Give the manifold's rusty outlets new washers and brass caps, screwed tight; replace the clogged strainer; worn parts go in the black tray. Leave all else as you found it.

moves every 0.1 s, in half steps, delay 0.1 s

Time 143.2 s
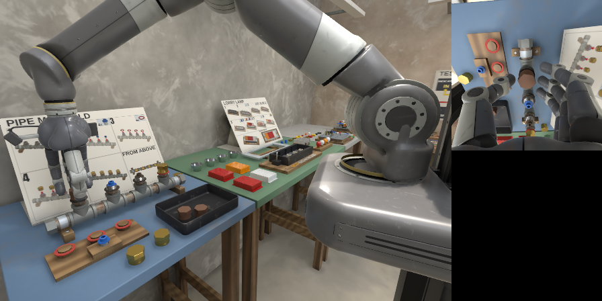C516 R407556384500600500451500587045t500465675i530533678m500533678r470533678e498448377

R500500500500606500500e498500480
R500500500500608500500
R500500500500608500500
R500498500500606500500
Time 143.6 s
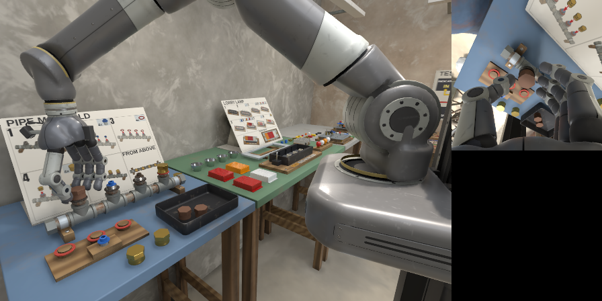C516 R407556384500600500520500598045t500465675i530533678m500533678r470533678e497448373

R500500500500606500500t500502501i500497500m500497500r500497500
R500500500500606500500t500510501i500495500m500494500r500495500
R500500500502606499500t500509500i500495500r500495500
R500500500502574499500t500505500i500495500m500494500r500495500
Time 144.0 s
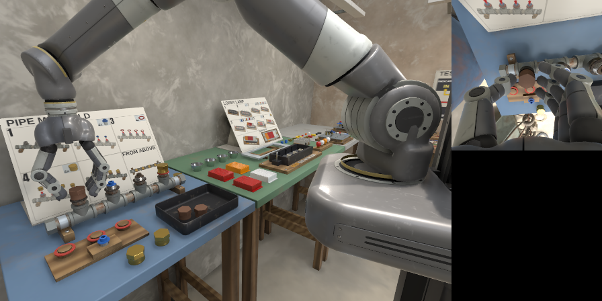C516 R407556384500600500590500543036t500470676i530529678m500529678r470529678e496449365

R500500500501530502500t500500499i500495500m500495500r500495500
Rt500503499i500499500m500498499r500499500
Rt500515495i500494498m500494498r500495498
Rt500525490i500490496m500489496r500490496
